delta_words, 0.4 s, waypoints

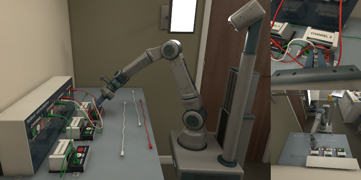R -228 458 1071, -65 71 -27, -38 0 92, 11. Base. Camera 530, 1 32 95, 100 -2 0

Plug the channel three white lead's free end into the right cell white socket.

R down 11 tipaway 0 close 11 B500500500
